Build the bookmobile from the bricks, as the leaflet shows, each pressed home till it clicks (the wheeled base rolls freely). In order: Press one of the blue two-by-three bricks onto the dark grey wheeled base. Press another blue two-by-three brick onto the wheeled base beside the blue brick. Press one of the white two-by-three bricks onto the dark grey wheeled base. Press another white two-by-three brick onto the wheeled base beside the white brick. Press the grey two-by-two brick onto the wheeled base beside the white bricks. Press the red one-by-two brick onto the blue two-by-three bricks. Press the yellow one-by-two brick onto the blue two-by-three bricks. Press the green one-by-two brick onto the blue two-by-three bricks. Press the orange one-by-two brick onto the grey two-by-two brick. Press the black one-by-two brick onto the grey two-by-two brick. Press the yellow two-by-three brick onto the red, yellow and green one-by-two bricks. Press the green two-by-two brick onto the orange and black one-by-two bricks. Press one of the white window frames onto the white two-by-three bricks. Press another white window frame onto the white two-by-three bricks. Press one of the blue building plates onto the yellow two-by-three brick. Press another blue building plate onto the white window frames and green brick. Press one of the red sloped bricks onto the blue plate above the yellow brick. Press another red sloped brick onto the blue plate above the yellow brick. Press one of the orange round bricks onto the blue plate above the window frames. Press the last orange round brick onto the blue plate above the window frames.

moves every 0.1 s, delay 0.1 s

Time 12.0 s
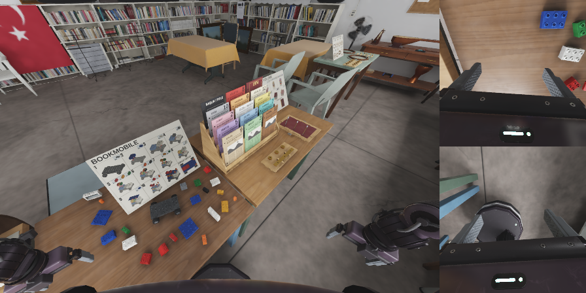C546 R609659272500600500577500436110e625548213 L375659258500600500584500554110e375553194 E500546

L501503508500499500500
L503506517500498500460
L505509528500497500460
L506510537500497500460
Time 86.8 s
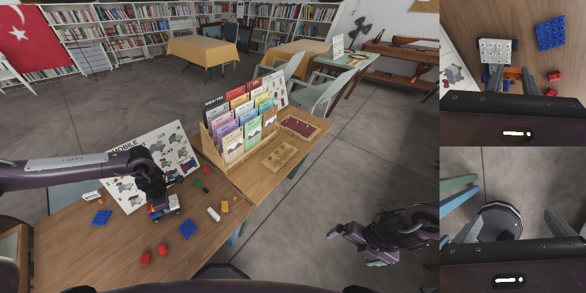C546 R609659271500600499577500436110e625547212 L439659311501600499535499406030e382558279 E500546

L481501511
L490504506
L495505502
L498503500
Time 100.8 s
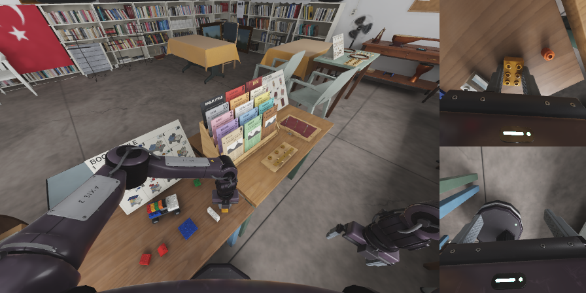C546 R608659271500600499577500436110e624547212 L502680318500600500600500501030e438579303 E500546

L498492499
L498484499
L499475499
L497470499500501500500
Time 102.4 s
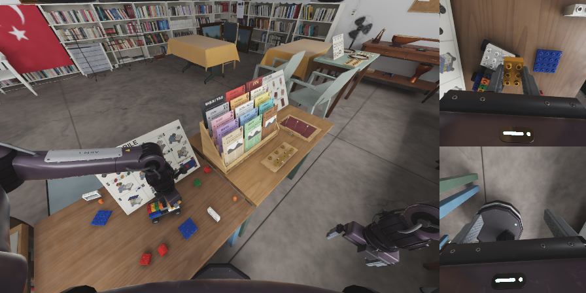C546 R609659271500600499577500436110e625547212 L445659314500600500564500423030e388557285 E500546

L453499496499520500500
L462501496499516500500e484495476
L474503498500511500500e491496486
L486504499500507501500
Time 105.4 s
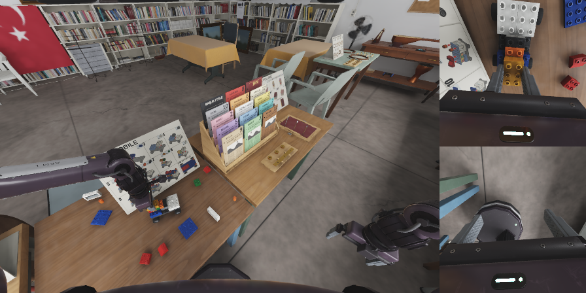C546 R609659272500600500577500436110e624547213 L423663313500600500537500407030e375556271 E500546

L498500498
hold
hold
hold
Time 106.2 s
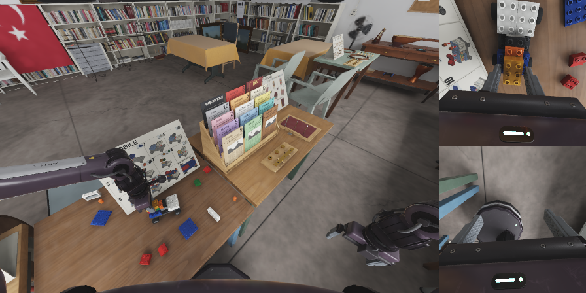C546 R609659271500600499577500436110e625547212 L423662312500600500537500407040e375556270 E500546

L510479509
L520486517500499500506
L529496526
L535505530499499500500
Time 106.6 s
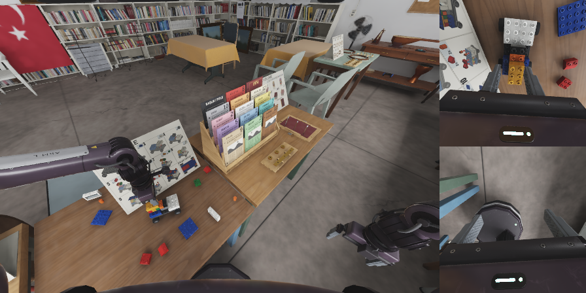C546 R609659271500600500577500436110e625547213 L430654318500600501537500407040e378553273 E500546

L537510532e537502541
L536512531500499500500
L535513530501499500500
L534514530501499500500
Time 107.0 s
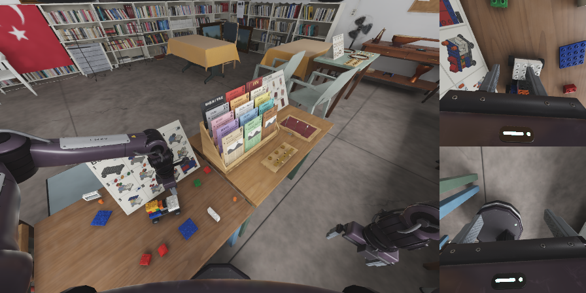C546 R609659271500600499577500436110e625547212 L446659332500600499539499408046e393555290 E500546

L534514531
L534515530501499500500
L529515525
L521514519
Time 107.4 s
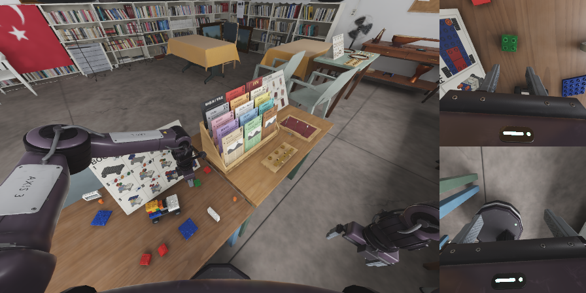C546 R609659271500600499577500436110e624547212 L461666345500600500540500408046e411560300 E500546

L512511511
L505508505
L501504501500499499500
hold
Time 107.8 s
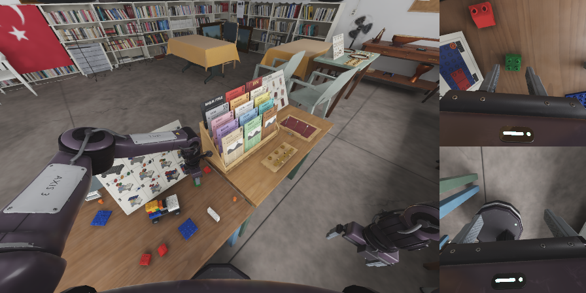C546 R609659271500600499577500436110e624547212 L466671350500600500540500409046e421565303 E500546

hold
hold
L499507499
L499515498
L499518498
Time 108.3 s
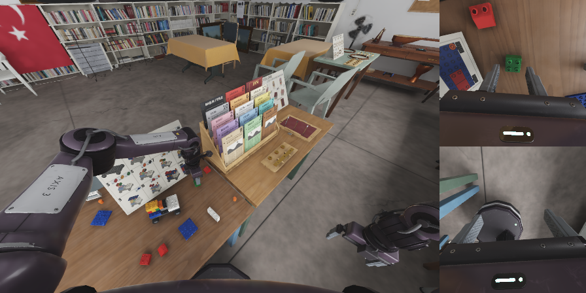C546 R609659271500600499577500436110e624547212 L467672350501600500541499409046e422566303 E500546

L499516499
L499512499
L499508498
L499503499
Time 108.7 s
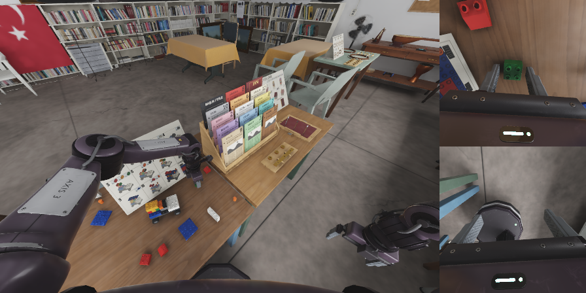C546 R609659271500600499577500436110e624547212 L466680350500600499541499409046e424570303 E500546

hold
L499499499501500500460
L499499499501500500460
L499499499500500500460
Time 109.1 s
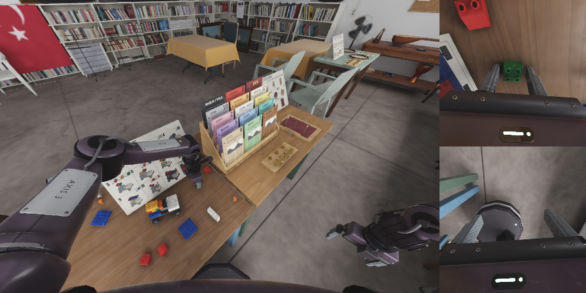C546 R609659271500600499577500436110e624547212 L466681350500600500541500409046e424571303 E500546

hold
L499500499500500500460
L499500499500500500469
L499499499
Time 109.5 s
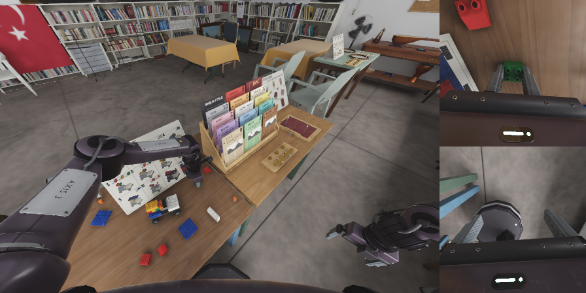C546 R609659271500600499577500436110e624547212 L466681350500600500541500409031e425571303 E500546

L499493499
L498486498
L491479491
L483474482500501500500
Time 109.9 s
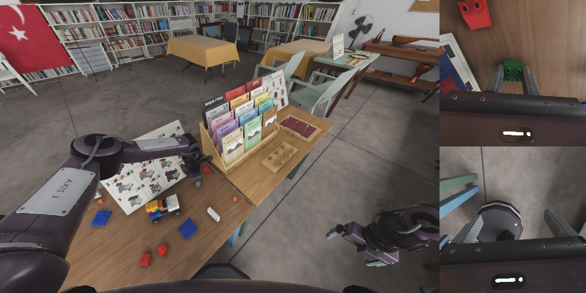C546 R609659271500600499577500436110e624547212 L466678350500600500541500409030e423569303 E500546

L474473474
L468475467499501500500
L466477464499502500500
L466478464
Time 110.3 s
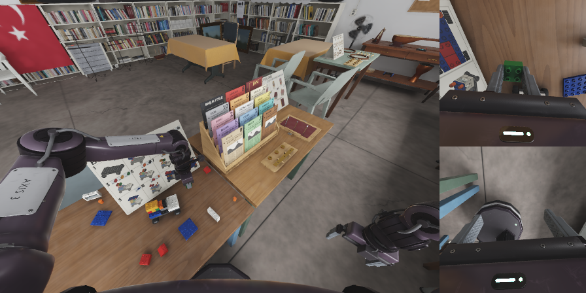C546 R609659271500600499577500436110e624547212 L456666339500600500540500408030e406561298 E500546

L465480464500501500500
L466482465500501500500
Re501500502 L470486469499501500500e472489472
Re500504500 L475491474499501500500
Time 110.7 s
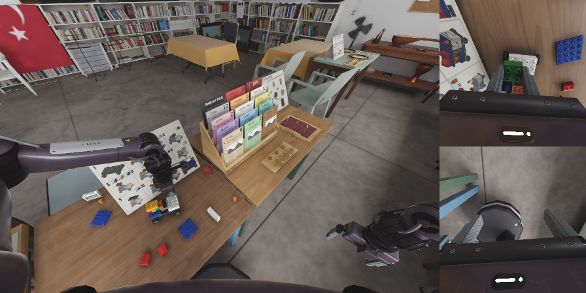C546 R609659271500600499577500436110e625547212 L441657324500600501538501407030e387555285 E500546

L483496483
L490501490
L495502496
L498503498
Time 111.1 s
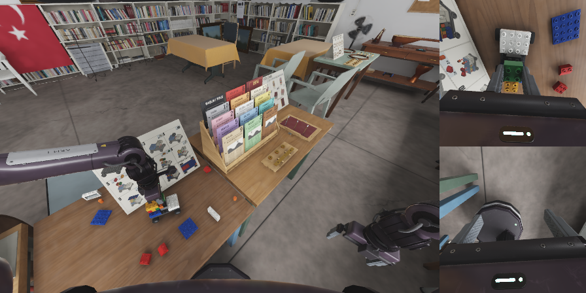C546 R609658271500600500577500436110e625547212 L433654317500600500537500407030e380553277 E500546

hold
hold
L500500499
hold
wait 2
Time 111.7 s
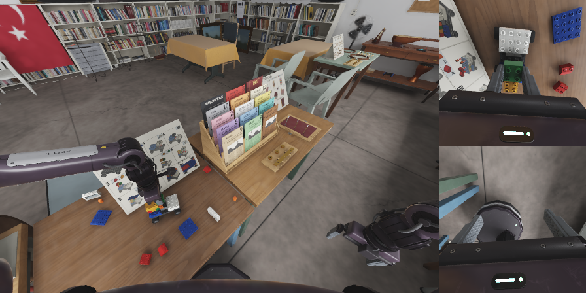C546 R609658271500600499577500436110e625547212 L433655316500600500537500407030e380553277 E500546

L500501499
L500504499
L500507499
L499509499
L498508499
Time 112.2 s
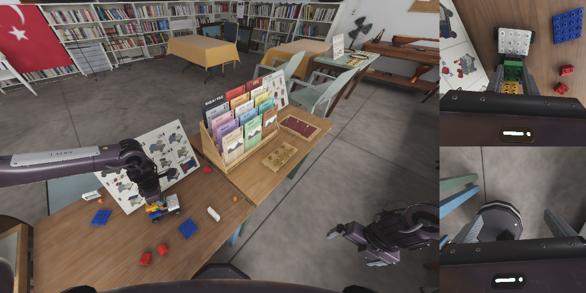C546 R609658271500600499577500436110e625547212 L433657316500600500537500407030e380554277 E500546

L498506499
L498504499
L499503499
L499502499
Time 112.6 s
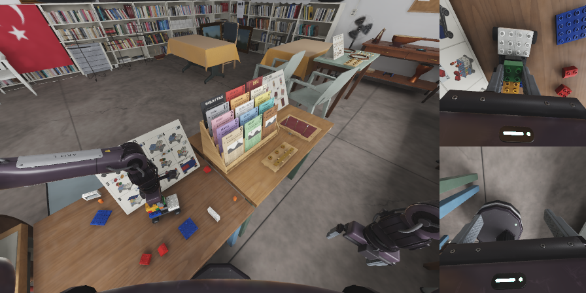C546 R609658271500600499577500436110e625547212 L433660316500600500537500407030e381555277 E500546

L499502499
L499503499
L499504499e503498504
L499506499
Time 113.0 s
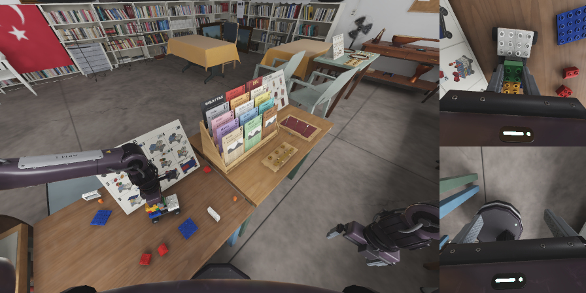C546 R609658271500600499577500436110e625547212 L432661316500600500537500407030e381556278 E500546

L499508499
hold
L498506498
hold
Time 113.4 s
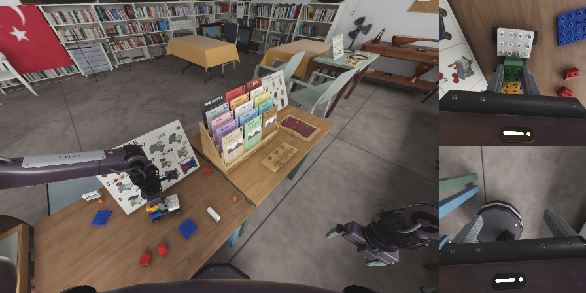C546 R609659271500600500577500436110e624547213 L433663317500600500537500407030e381556279 E500546

hold
hold
L498503498
L498500498500500500510
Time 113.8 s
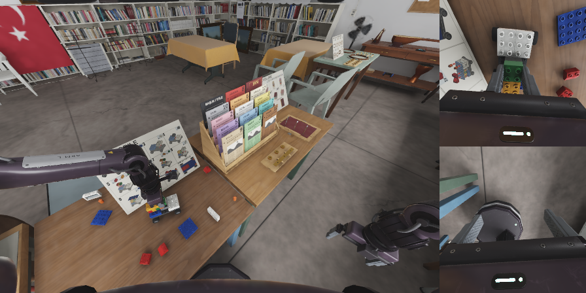C546 R609659271500600500577500436110e624547213 L433663317500600500537500407030e381556279 E500546

hold
hold
hold
L499497499
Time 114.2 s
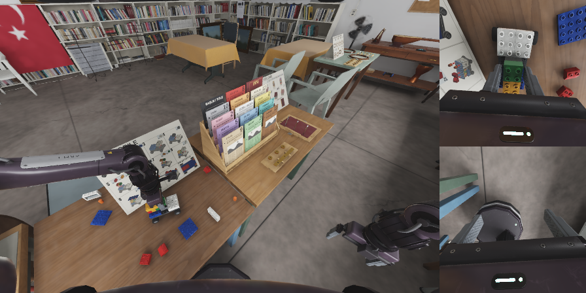C546 R609659271500600499577500436110e625547212 L433663316500600500537500407040e381556278 E500546

L499488499
L502479499
L513479497500497500500
L526484496500494500538
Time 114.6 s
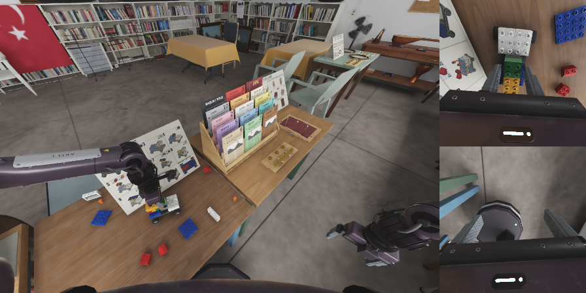C546 R609659271500600499577500436110e625547212 L433658316500600500537500407040e380554277 E500546

L538494495500492500500
L546503494500491500500
L549509493500491500500
L549511493500490500500e537508531
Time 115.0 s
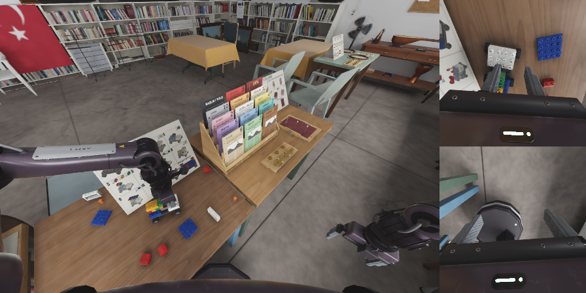C546 R609659271500600499577500436110e625547212 L449655314500600500547500412049e388554286 E500546

L548512492500490500500
L546513492500491500500
L546514493500491499500
L545514493501491499500
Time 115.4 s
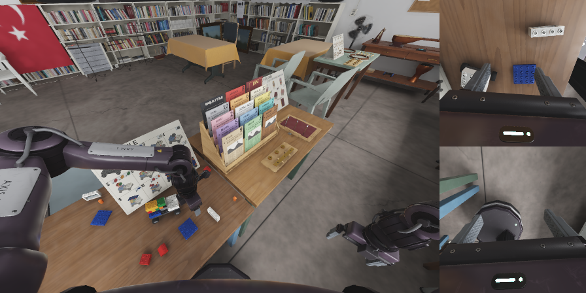C546 R609659271500600499577500436110e624547212 L470660311499600500560500420078e405559298 E500546

L539514494501492499500
L529513495500493500500
L518511497500495500500
L508508498
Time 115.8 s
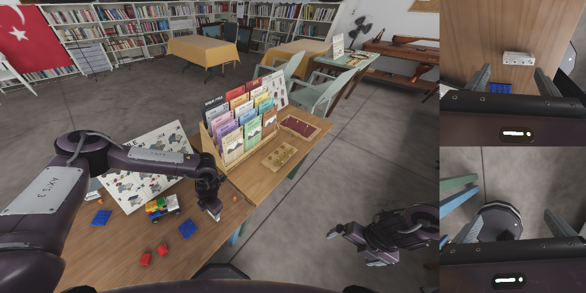C546 R609659271500600499577500436110e624547212 L487667308499600500570500428078e421567303 E500546

L502504499501499499500
hold
hold
hold
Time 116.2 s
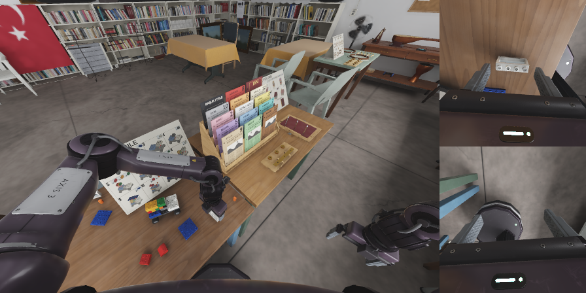C546 R609659271500600499577500436110e624547212 L490669308500600500571500430078e423569303 E500546

L499501499
L498505499
L498518499
L498529499
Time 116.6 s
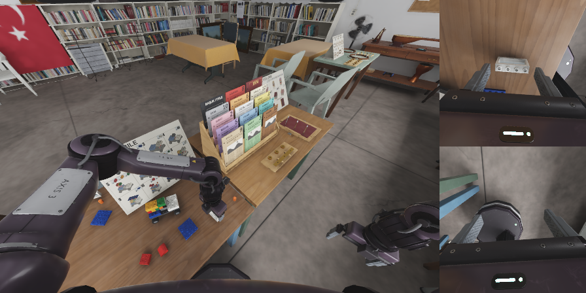C546 R609659271500600499577500436110e624547212 L490671308500600500571500430078e423569303 E500546

L499523499
L499511499500500500500
L499503499
L499500499
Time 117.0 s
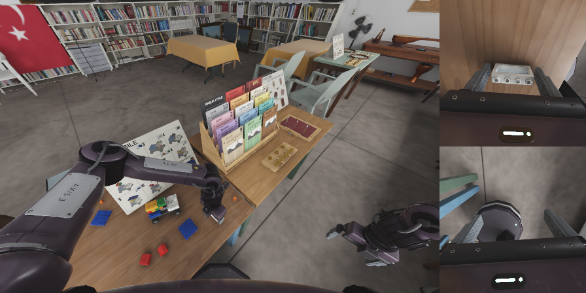C546 R609659271500600499577500436110e624547212 L489680308500600500571500430078e425574302 E500546

L499499499500500500460
L499499499500500500460
L499499500500500500460
L499499500500500500460
L500500499500500500490
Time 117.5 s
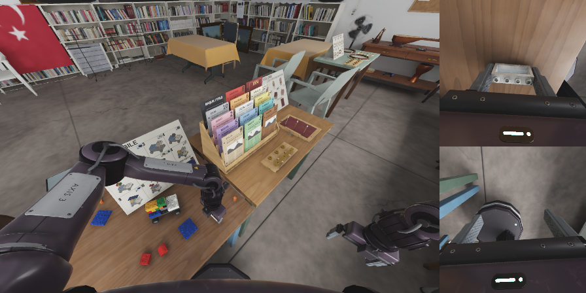C546 R609659271500600499577500436110e624547212 L489680308500600500571500430063e425574302 E500546

L500500499500500499490
L499499499500500499490
L499493499
L498486499500501500500
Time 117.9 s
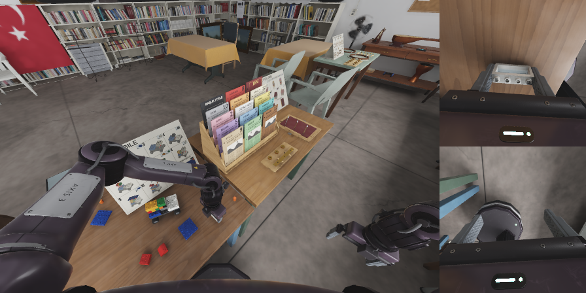C546 R609659271500600499577500436110e624547212 L490680308500600500571499430063e425574302 E500546

L489479501500503501500
L480474503500506500500
L470473505500508500500e472476496
L461474506500509500500e468476492
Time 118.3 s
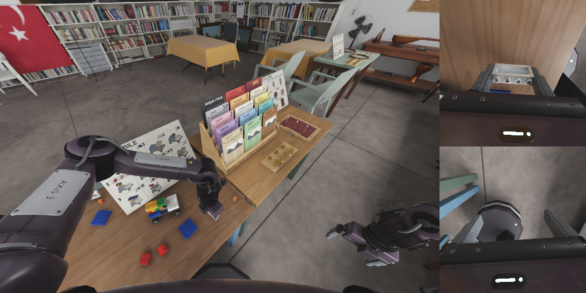C546 R608659271499600499577500436110e624547212 L485671309500600500568500426063e419569302 E500546

L456477507500510500500e463478487
L455479507500509500500e462480483
L456480508500509500500
L456482507499510500500
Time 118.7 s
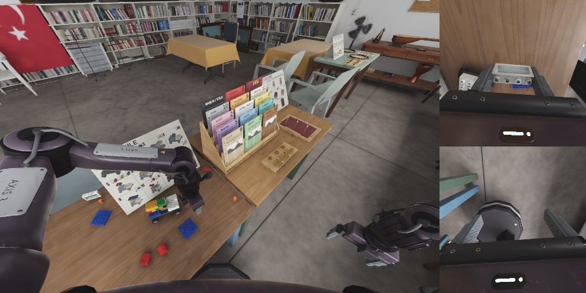C546 R609659271500600499577500436110e624547212 L467661312500600500556500417063e403559297 E500546

L455483507500510500500
L455485508500509501500
L459491507500508501500
L468498505500506500500
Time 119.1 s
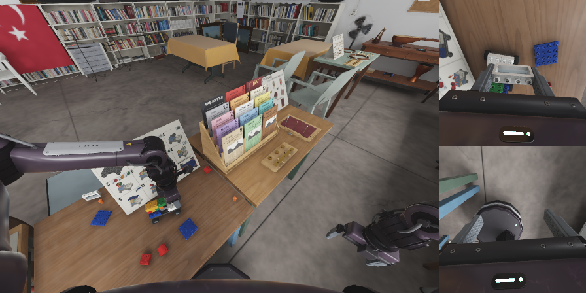C546 R609659271500600499577500436110e625547212 L448653316500600500543500410063e388553286 E500546

L480504503500504500500
L490507501500503500500
L496506500
L499504499
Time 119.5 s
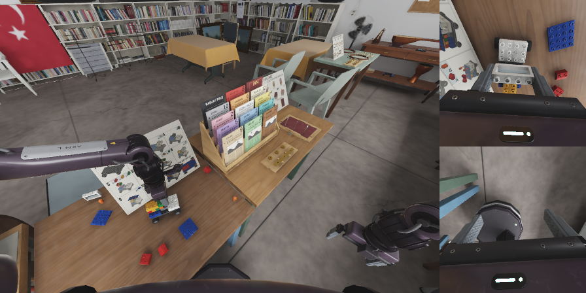C546 R609659271500600499577500436110e625547212 L438654318500600500537500407063e384553281 E500546

hold
L500500499
hold
hold
L500501500
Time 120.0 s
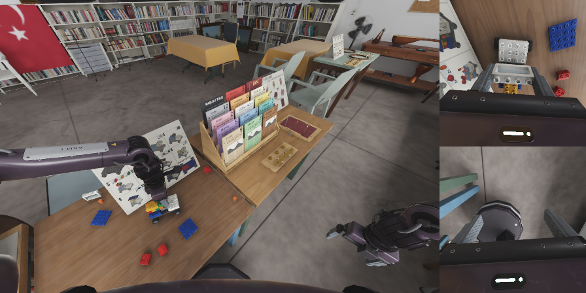C546 R609659271500600499577500436110e625547212 L438656318500600500536500407063e384553281 E500546

L500505500
L500511499500500501500
L500516499
L499516499e506504505
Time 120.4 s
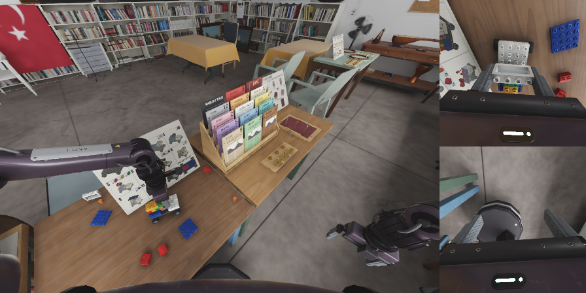C546 R609659271500600499577500436110e625547212 L439659318499600500536500407063e385554282 E500546

L499513499
L498509499
L497506498
L498504499
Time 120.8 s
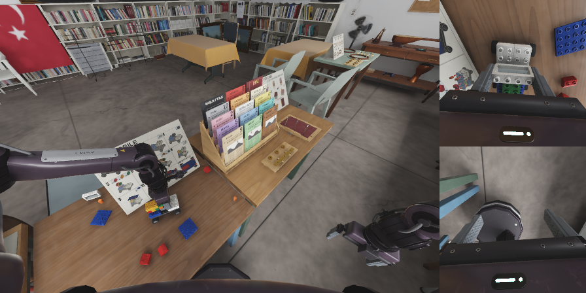C546 R609658271500600499577500436110e625547212 L438664318499600500536500407063e386556284 E500546

L498503499
L499502499
L499502499
L500503499
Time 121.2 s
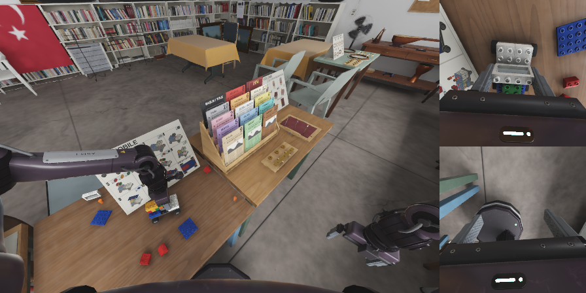C546 R609658271500600499577500436110e625547212 L438666318499600500536500407063e386556284 E500546

L500504499
L499506499
L498508498
hold
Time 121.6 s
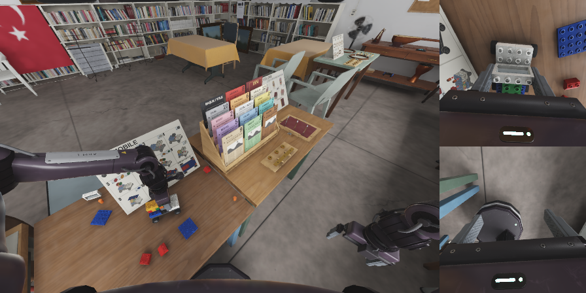C546 R609659271500600500577500436110e624547212 L438667319499600500537500407063e386557285 E500546

hold
hold
L498503498
L498500498500500500510
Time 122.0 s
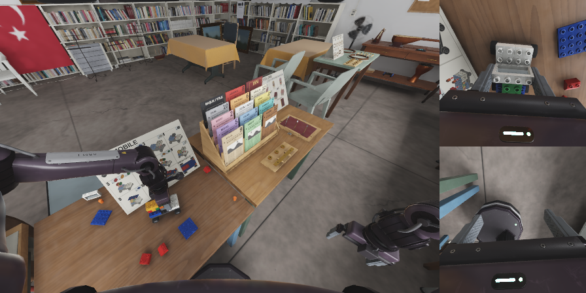C546 R609659271500600499577500436110e624547213 L438667319500600500536500407063e386557285 E500546

L499500498500500500509
hold
hold
hold
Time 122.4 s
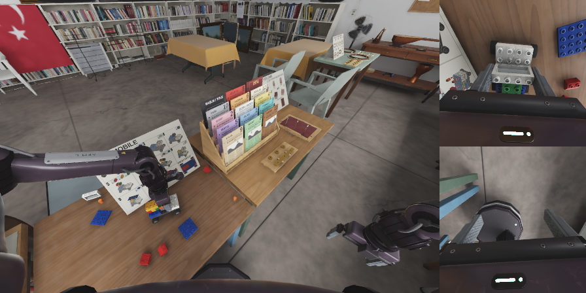C546 R609658271500600499577500436110e625547212 L438667318500600500536500407072e386557284 E500546

hold
L499498500
L499492500
L499485499
L499477499
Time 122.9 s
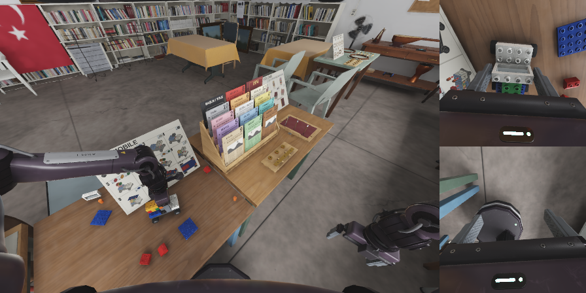C546 R609658271500600499577500436110e625547212 L438665318499600500536500407072e386557284 E500546

L496473498500499500500
L485477494500497500500
L470484488500494500506
L456493483500492500500
